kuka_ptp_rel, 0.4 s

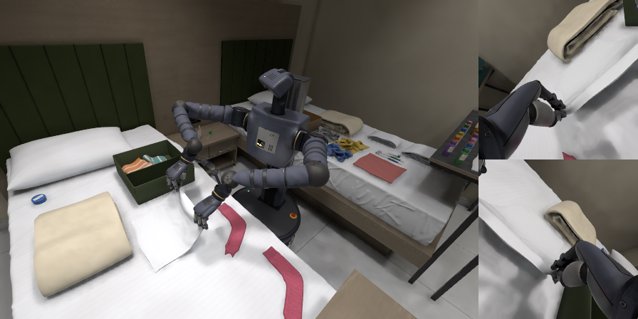R joints 101 50 -108 116 51 -72 82, 555 -212 698, 4 -6 -100, 99 -12 5, 0, tips 13 39 125, 22 51 126, 3 52 126, -12 47 122, -28 49 109. L joints 102 24 -111 92 63 -50 59, 621 28 698, 7 3 -100, -92 40 -5, 0, tips 18 -40 125, 23 -54 127, 8 -52 126, -13 -47 122, -28 -49 110. Torso joints 415. Base. Camera 1055 478 1437, -68 -47 -56, -60 79 7

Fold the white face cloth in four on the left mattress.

R: PTP_REL {A1 3.57, A2 -1.82, A3 0.33, A4 2.03, A5 4.05, A6 -4.78, A7 0.96}
L: PTP_REL {A1 2.48, A2 1.84, A3 0.86, A4 1.49, A5 4.21, A6 -0.52, A7 -6.51}
